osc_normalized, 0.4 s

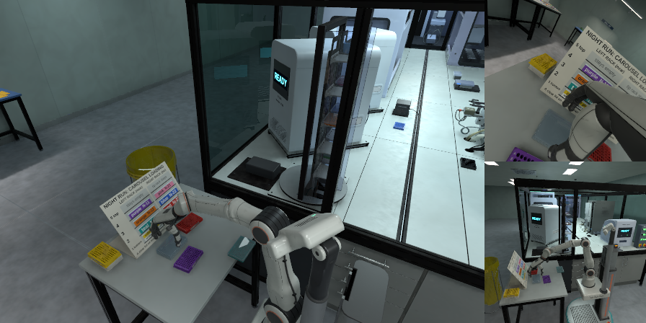R 665 -49 83, 0 0 -100, 100 5 1, 99, tips 22 6 177, 34 126 178, 9 126 178, -14 57 94, -30 55 84. Base. Camera -115 588 1094, 43 -73 -53, -87 -50 -1

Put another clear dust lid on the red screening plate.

[-0.004, -0.094, -0.069, 0.006, 0.001, -0.013, -0.45, 0.000, 0.000, 0.000, 0.000, 0.000, 0.000, 0.000, 0.000, 0.000, 0.000, 0.000, 0.000, 0.000, 0.000, 0.000, 0.000, 0.000, 0.000]
